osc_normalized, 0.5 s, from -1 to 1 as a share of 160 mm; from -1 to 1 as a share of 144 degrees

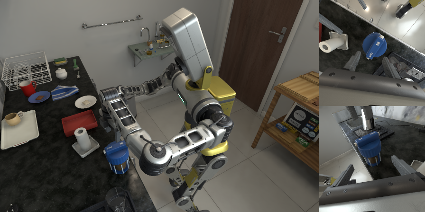R 418 -86 154, 22 87 -44, 97 -24 1, 110. L 444 40 239, 9 -3 -100, -43 90 -7, 64. Base. Camera 418 653 872, -23 -74 -64, -95 30 -1

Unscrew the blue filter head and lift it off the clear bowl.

[0.057, 0.209, -0.287, 0.021, 0.000, 0.010, -1.00, 0.031, 0.035, -0.124, 0.014, 0.031, -0.096, -0.17, 0.000, 0.000, 0.000]
